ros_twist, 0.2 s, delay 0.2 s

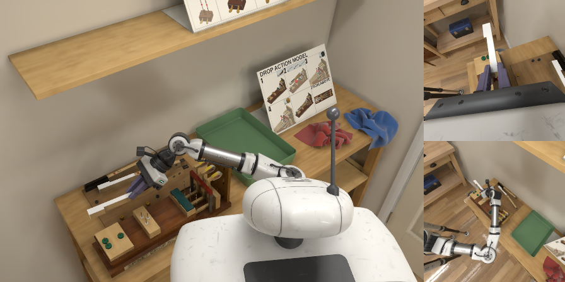R 625 347 1072, -31 73 -61, 92 40 0, 15. Base. Camera -241 192 2093, 73 -9 -68, -11 -99 1

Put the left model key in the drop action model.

twist: {linear: {x: -0.011, y: 0.002, z: -0.102}, angular: {x: -0.01, y: 0.00, z: 0.08}}
gripper: {position: 0.000}
cmd_vel: {linear: {x: 0.000, y: 0.000}, angular: {z: 0.00}}
